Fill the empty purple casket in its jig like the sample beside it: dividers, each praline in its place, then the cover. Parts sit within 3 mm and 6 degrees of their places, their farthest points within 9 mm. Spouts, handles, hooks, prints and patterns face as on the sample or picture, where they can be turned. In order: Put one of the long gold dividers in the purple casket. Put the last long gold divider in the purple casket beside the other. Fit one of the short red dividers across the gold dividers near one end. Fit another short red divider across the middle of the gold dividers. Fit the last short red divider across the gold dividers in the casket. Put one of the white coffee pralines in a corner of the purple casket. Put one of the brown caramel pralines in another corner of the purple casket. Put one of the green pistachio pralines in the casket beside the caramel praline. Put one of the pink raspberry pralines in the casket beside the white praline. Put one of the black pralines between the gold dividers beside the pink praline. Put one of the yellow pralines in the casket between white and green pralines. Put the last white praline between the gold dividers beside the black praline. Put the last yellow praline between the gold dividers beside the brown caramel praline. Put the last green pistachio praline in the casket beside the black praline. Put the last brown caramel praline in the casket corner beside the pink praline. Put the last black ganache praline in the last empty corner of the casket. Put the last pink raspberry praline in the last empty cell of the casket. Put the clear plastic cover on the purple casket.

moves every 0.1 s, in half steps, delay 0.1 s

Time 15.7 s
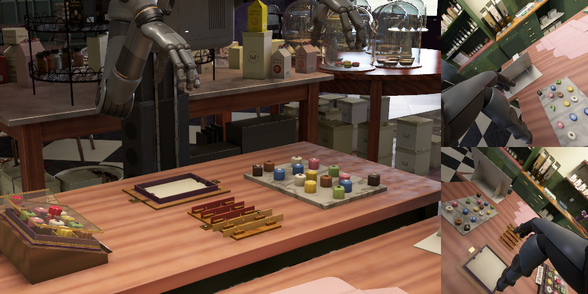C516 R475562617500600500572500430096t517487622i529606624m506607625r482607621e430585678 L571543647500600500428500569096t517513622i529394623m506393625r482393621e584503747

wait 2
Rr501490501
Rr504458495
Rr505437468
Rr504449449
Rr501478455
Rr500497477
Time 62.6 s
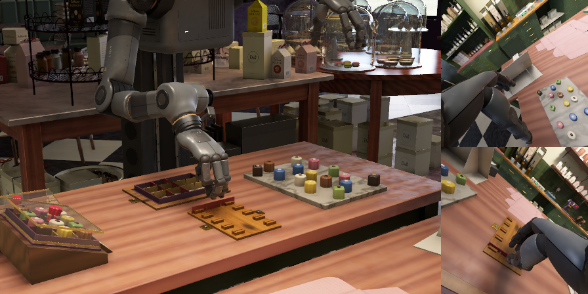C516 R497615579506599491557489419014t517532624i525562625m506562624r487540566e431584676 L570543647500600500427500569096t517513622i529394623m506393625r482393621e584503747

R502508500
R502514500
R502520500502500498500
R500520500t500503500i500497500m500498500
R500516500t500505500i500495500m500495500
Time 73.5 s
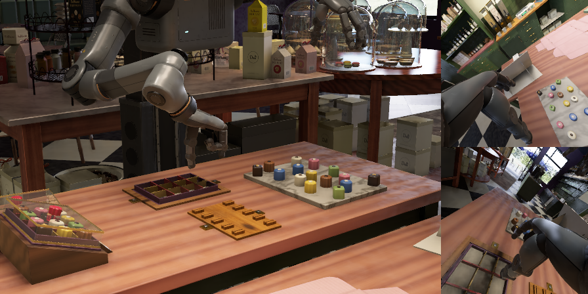C516 R494607614506599508588491547046t517503625i527587625m506544575r487540567e414571662 L571543647500600500427500569096t517513622i529394623m506393625r482393621e584503747

R572494497496538502500t500509500i499489500
R572494495498538502500t500510500i499495500
R572494495498538502500t500509500i500496500e541518506
R572494495496540502500t500509500e545518508
R572494495496540502500t500499500i500496500
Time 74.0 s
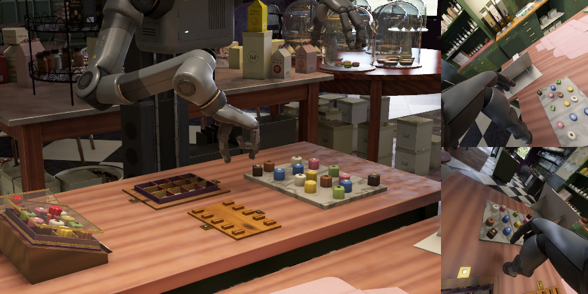C516 R513605612505600504599494514028t517513624i526572625m506544575r487540567e423575663 L571543647500600500427500569096t517513622i529394623m506393625r482393621e584503747

R572494497496538502500t501509498i499488497m500500498r500500498
R572494497496538502500t500504500i500501500m500499500r500500501
R572494495498538502500t500507499i500497499m500499500r500501500
R570496495498536502500t500500501i501507501m500500501r500500501
R568504495496532502500t500499500
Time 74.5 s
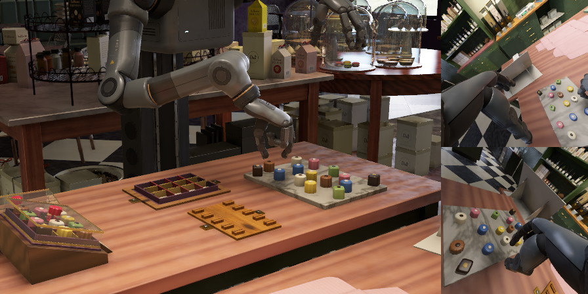C516 R535603611503600501597497474016t517523623i525567624m506543575r487540567e438578663 L571543647500600500427500569096t517513622i529394623m506393625r482393621e584503747

R560514496496524502500
R534524497498514502500
R512526499
R500516500
R496506500
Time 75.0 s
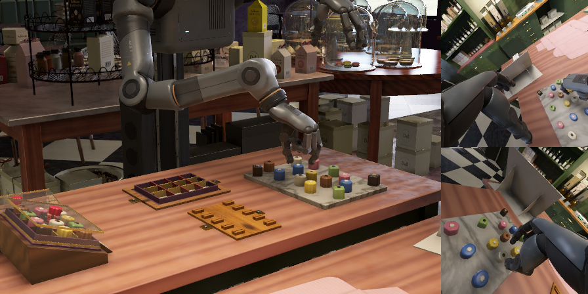C516 R547607610501600499590498457019t517522623i526571625m506544575r487540567e449578664 L571544647500600500427500569096t517513622i529394623m506393625r482393621e584503747

hold
hold
R502510500500498500500
R502522500
R502532500500498500500
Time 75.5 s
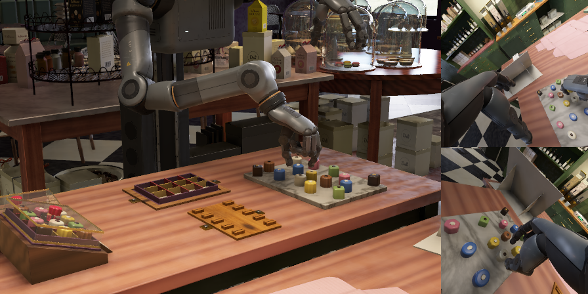C516 R547609610502600499591498458019t517522623i526571625m506544575r487540567e449578665 L571543647500600500427500569096t517513622i529394623m506393625r482393621e584503747

R500534500t500503500i500498500
R500528502t500505500i500496500
R500520502
Rt500504500i500496500
R500502500t500503500i500496500
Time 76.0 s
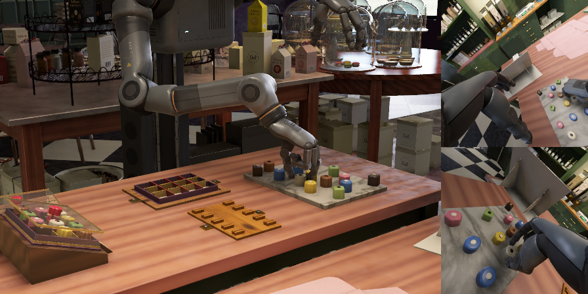C516 R547617610501600499591498458013t517526623i525568625m506544575r487540567e449579666 L571543647500600500427500569096t517513622i529394623m506393625r482393621e584503747

Rt500503500i500496500
Rt500501500i500498500
Rt501505499i500495499m500500497r500500497
hold
Rt501507498i500493498m500500497r500500497
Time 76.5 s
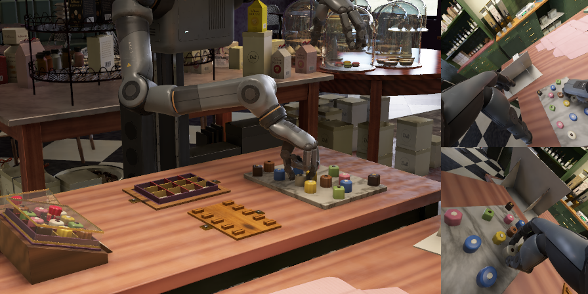C516 R547617610502600499591498459011t517527624i525565625m506544574r487540566e449579666 L571543647500600500427500569096t517513622i529394623m506393625r482393621e584503747

Rm500500497r500500497
R500498500m500500497r500500497
R500488500m500500497r500500497
R498476500m500500497r500500497
R490458499
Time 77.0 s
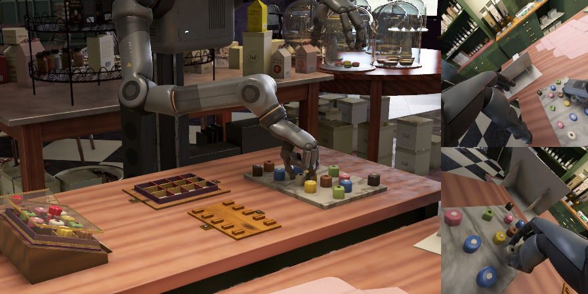C516 R547616610501600499591498458009t517529623i525564625m506544569r487540561e449579666 L571543647500600500427500569096t517513622i529394623m506393625r482393621e584503747

R476448500m500500497r500501498
R444464500
R411486499502498500500
R395498498
R393500498
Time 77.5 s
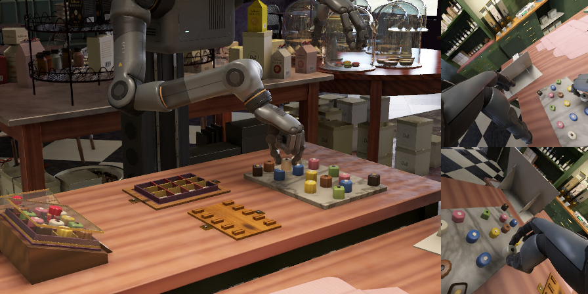C516 R539607610502600499591498459008t517529623i525564625m506544565r487541558e439580666 L571544647500600500427500569096t517513622i529394623m506393625r482393621e584503747

R395500498
R397498496
R397498498e429494533
R395500498500498502500e431492537
R395500498
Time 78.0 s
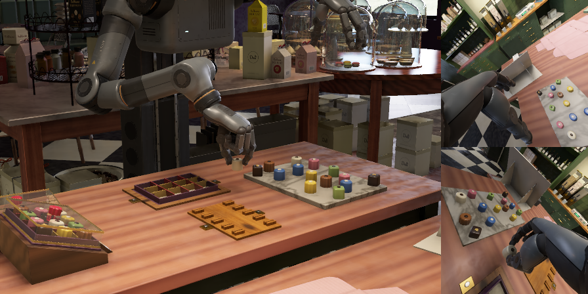C516 R507607609502600499591498459008t517529623i525564625m506544565r487541558e417579674 L571543647500600500427500569096t517513622i529394623m506393625r482393621e584503747

R397498498
R395498496
R397500498
R397500498
R397500498
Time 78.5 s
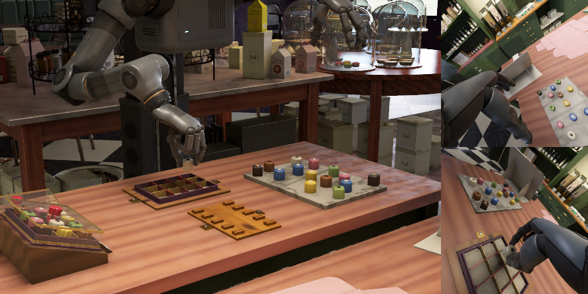C516 R478607609502600499592498460008t517529623i525564625m506544565r487541558e400575685 L571543647500600500427500569096t517513622i529394623m506393625r482393621e584503747

R409504497
R425510497
R456518498
R484522500
R500514500
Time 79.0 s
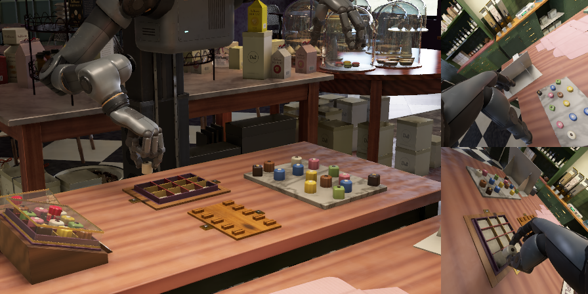C516 R457609608502600499592498460008t517529623i525564625m506544565r487541558e391570693 L570543647500600500427500569096t517513622i529394623m506393625r482393621e584503747

hold
hold
hold
R498508500500498500500
R498518498498496500500
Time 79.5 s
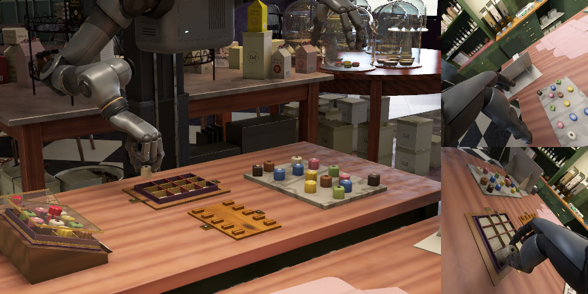C516 R457610608501600499592498460008t517529623i525564625m506544565r487541558e391570694 L571543647500600500427500569096t517513622i529394623m506393625r482393621e584503747

R498524498
R500526498500498500500
R500522498
R500516500t500504500i499496499r500501500
R500508502t500501500i500499500
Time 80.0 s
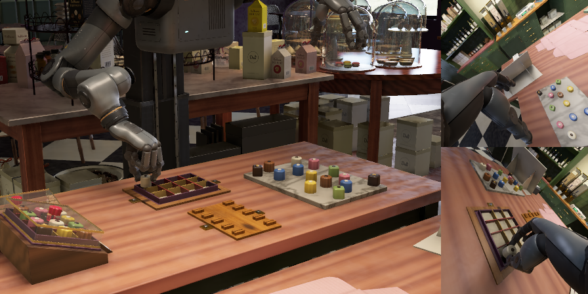C516 R456616608501600498592498462008t517529623i525564625m506544565r487541558e391571694 L571543647500600500427500569096t517513622i529394623m506393625r482393621e584503747

R500504500t500499500i500501500r500499500
R500502500i500501500r500499500
Rt500498500i500502500
Rt500498500i500502500
Rt500497500i500503500
